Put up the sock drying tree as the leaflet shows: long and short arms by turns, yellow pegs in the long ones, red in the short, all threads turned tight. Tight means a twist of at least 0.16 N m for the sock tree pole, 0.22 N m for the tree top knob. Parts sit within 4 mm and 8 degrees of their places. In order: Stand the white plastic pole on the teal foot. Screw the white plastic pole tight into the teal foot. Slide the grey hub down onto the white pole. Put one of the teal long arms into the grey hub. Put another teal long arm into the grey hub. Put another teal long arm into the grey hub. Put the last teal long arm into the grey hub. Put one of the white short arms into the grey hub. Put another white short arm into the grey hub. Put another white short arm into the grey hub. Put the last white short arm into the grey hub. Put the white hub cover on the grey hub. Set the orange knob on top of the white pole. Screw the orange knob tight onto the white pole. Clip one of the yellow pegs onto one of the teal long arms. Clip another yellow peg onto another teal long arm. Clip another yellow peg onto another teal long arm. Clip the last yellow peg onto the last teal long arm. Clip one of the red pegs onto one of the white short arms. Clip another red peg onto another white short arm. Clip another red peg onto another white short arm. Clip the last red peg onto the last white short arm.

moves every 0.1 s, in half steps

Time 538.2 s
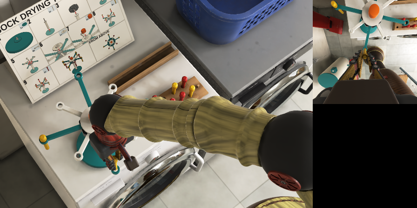C565 R487787348500600500581500559017e558652307

R504496502
hold
R506498502
hold
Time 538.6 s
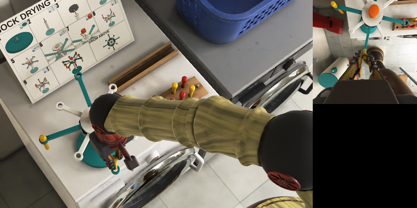C565 R487787348500600500581500559017e558652307

hold
hold
R502500500
R502504500
R504506500
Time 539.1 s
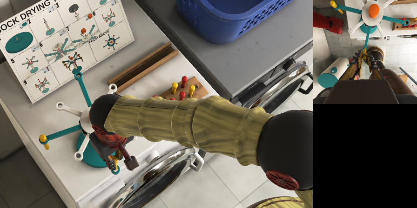C565 R487788348500600500581500559017e558652307

R504506500
R504506500
R504506500
R502504500
